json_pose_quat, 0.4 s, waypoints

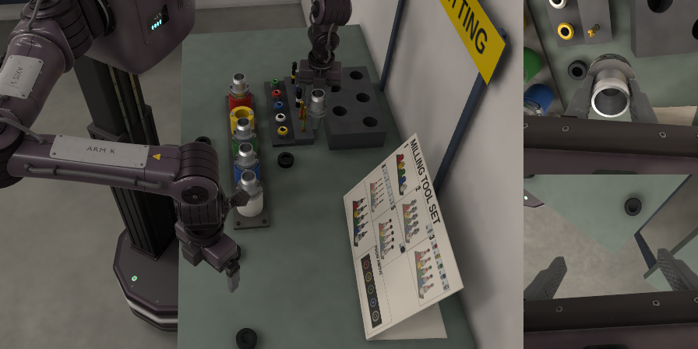R 454 -358 311, -1 0 -100, 98 -20 -1, 110. L 393 274 209, 1 1 -100, 92 39 1, 40. Base. Camera 778 -721 1174, -31 55 -78, 87 49 -1
{"right": {"position": [0.454, -0.358, 0.311], "rotation": [0.002, -0.775, -0.632, 0.005], "gripper": 0.110}, "left": {"position": [0.393, 0.274, 0.209], "rotation": [0.001, 0.553, 0.833, 0.004], "gripper": 0.040}, "base": [0.000, 0.000, 0.000]}

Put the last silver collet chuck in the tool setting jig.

{"right": {"position": [0.453, -0.359, 0.311], "rotation": [0.002, -0.775, -0.632, 0.004]}, "left": {"position": [0.342, 0.222, 0.215], "rotation": [0.000, 0.583, 0.812, 0.002], "gripper": 0.028}}
